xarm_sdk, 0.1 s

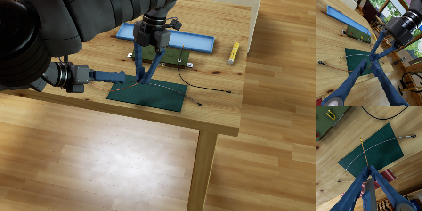R 475 -403 855, -18 11 -98, -53 -84 0, 0. L 435 -334 877, 59 -72 -38, -50 -69 52, 16. Camera -504 -520 1582, 76 5 -64, 11 -99 5
right.set_servo_cartesian([474.5, -402.7, 854.5, 179.9, 12.0, -32.4])
right.set_gripper_position(0)
left.set_servo_cartesian([434.7, -333.8, 876.8, 125.9, -49.6, 10.4])
left.set_gripper_position(110)

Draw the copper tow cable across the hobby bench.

right.set_servo_cartesian([482.9, -394.7, 861.7, 179.9, 12.0, -21.6])
right.set_gripper_position(2)
left.set_servo_cartesian([438.6, -341.0, 871.1, 125.6, -49.8, 10.6])
